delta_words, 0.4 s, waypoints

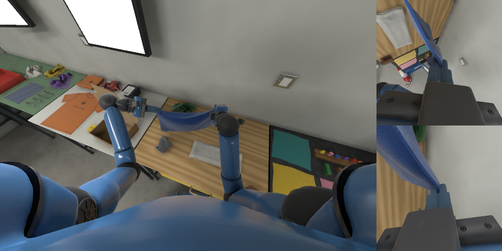R 147 508 438, 1 57 82, 0 -82 57, 4. L -161 511 445, 82 52 26, 18 -66 73, 3. Base. Head 0 56. Camera 1662, 0 83 56, 100 0 0

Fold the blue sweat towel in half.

R right 0 open 2 L left 2 away 1 tipnear 11 ccw 6 tipright 8 close 3 B500500500
